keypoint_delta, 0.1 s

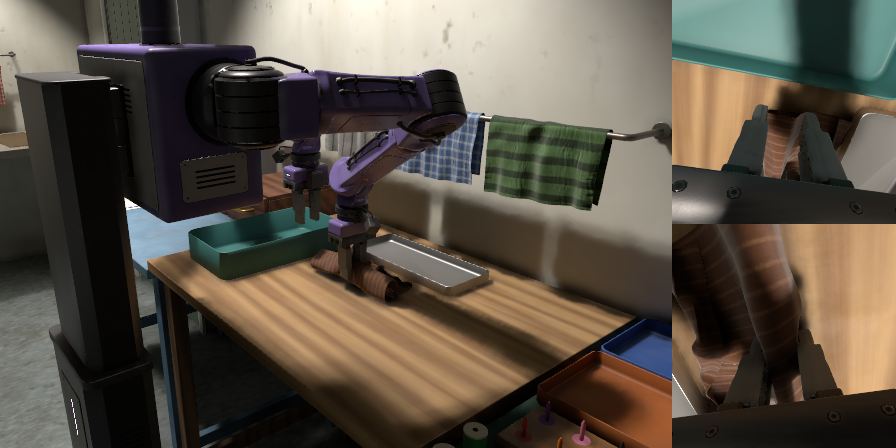R 31 503 1174, 1 100 0, -79 1 -61, 28. L -72 415 1296, 0 100 0, 79 0 61, 31. Base. Camera 536, 0 32 95, 100 1 0

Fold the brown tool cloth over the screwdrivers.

R497479497495500497502500502 L500500500 B500500500
